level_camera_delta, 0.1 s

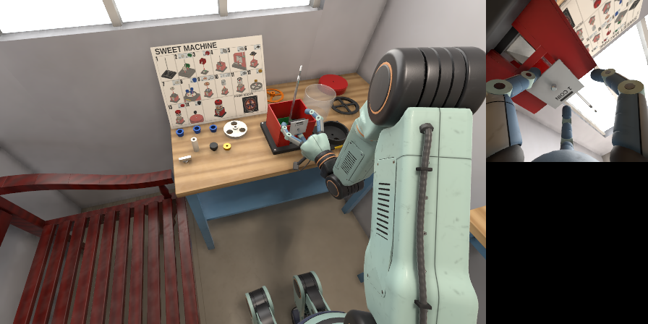R 184 497 555, -38 -4 92, -31 -94 -17, 86, tips 0 -53 146, 42 25 146, -44 25 147. Base. Camera 619, 0 79 62, 100 0 0

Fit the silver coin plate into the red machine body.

R501499496500500500499t500503500i500500500m499500500
